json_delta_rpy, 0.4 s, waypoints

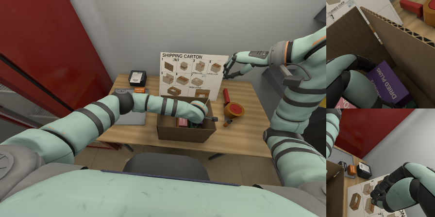R 396 -189 387, 15 21 -97, 55 79 26, 0, tips 10 35 104, 18 41 105, 3 42 105. L 376 -156 95, -15 -22 -96, -99 3 15, 66, tips 13 -3 105, 18 -81 105, 4 -82 105. Base. Camera 72 5 645, 54 5 -84, 9 -100 0

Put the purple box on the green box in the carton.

{"right": {"position": {"x": -0.2, "y": -0.8, "z": -0.1}, "thumb": {"thumb_x": -0.2, "thumb_y": 1.1, "thumb_z": -0.5}, "index": {"index_x": 0.5, "index_y": -2.0, "index_z": 0.2}, "middle": {"middle_x": 0.2, "middle_y": -1.1, "middle_z": -1.2}}, "left": {"position": {"x": 0.2, "y": 0.3, "z": -22.7}, "rotation": {"roll": 0.1, "pitch": 0.0, "yaw": 0.0}, "grip": 0.64, "thumb": {"thumb_x": 0.8, "thumb_y": -16.5, "thumb_z": -0.3}, "index": {"index_x": -0.3, "index_y": 12.1, "index_z": 1.0}, "middle": {"middle_x": -0.1, "middle_y": 7.0, "middle_z": 0.0}}, "base": {"forward": -0.1, "left": -0.1, "turn_left": 0.0}}
